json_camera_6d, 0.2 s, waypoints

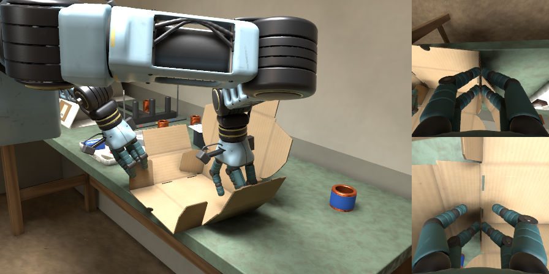R 65 125 880, 6 92 38, -58 -28 77, 42, tips 18 -30 131, 19 28 130, -19 7 130, -19 -5 130. L -174 79 994, 37 82 44, -57 -17 80, 0, tips 18 6 130, 19 -6 130, -19 -6 130, -19 6 130. Base. Camera 454, 4 -95 -32
{"right": {"position": [0.065, 0.125, 0.880], "rotation": [-0.815, 0.263, -0.516, -0.576, -0.277, 0.769], "gripper": 0.042, "thumb": [0.018, -0.030, 0.131], "index": [0.019, 0.028, 0.130], "middle": [-0.019, 0.007, 0.130], "ring": [-0.019, -0.005, 0.130]}, "left": {"position": [-0.174, 0.079, 0.994], "rotation": [-0.731, 0.548, -0.406, -0.574, -0.172, 0.801], "gripper": 0.000, "thumb": [0.018, 0.006, 0.130], "index": [0.019, -0.006, 0.130], "middle": [-0.019, -0.006, 0.130], "ring": [-0.019, 0.006, 0.130]}, "base": [0.000, 0.000, 0.000]}

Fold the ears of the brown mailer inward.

{"right": {"position": [0.058, 0.134, 0.879], "rotation": [-0.812, 0.153, -0.564, -0.582, -0.284, 0.762], "gripper": 0.042, "thumb": [0.018, -0.030, 0.131], "index": [0.019, 0.028, 0.131], "middle": [-0.019, -0.031, 0.099], "ring": [-0.019, 0.033, 0.097]}, "left": {"position": [-0.165, 0.074, 0.996], "rotation": [-0.772, 0.450, -0.449, -0.583, -0.220, 0.783], "gripper": 0.000, "thumb": [0.018, -0.021, 0.113], "index": [0.019, 0.032, 0.098], "middle": [-0.019, 0.032, 0.099], "ring": [-0.019, -0.032, 0.097]}, "base": [0.000, 0.000, 0.000]}
